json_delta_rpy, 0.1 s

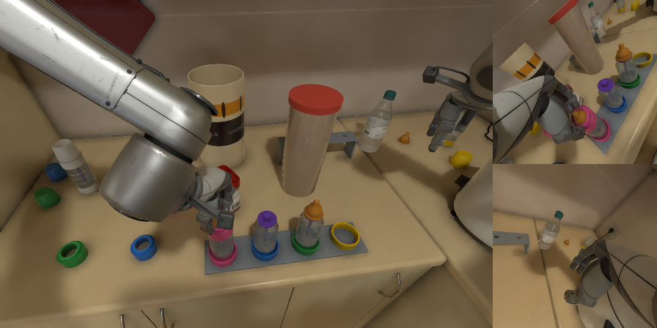R 514 -496 224, 0 0 -100, 70 -71 0, 45, tips 14 20 134, 26 81 136, 7 82 135, -11 44 71. L 422 4 154, 0 0 -100, -90 44 0, 37, tips 14 -21 133, 24 -74 134, 7 -73 134, -11 -45 68. Base. Head -8 42. Camera 137 -14 545, 73 -10 -67, -14 -99 0

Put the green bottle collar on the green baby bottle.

{"left": {"position": {"x": 0.3, "y": 0.1, "z": 7.1}, "grip": 0.40, "thumb": {"thumb_x": -1.1, "thumb_y": 1.6, "thumb_z": -0.4}, "index": {"index_x": -0.3, "index_y": -1.5, "index_z": -0.5}, "middle": {"middle_x": 0.0, "middle_y": -1.6, "middle_z": -0.4}}}
